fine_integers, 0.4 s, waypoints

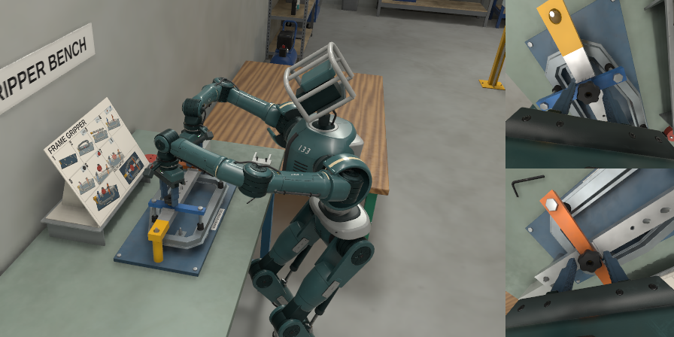R 434 -199 166, 0 0 -100, 77 64 0, 50. L 566 24 167, 1 1 -100, 39 -92 -1, 50. Base. Camera 779 1351 1086, -30 -80 -51, -95 32 5
43360,-19940,16634,-13343,-28390,26,5047,56621,2358,16653,-30684,-6144,-118,5048,0,0,0

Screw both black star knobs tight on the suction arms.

43455,-19911,16623,-290,-31389,42,5047,56554,2361,16671,-25344,-18389,-146,5048,8,13,-1
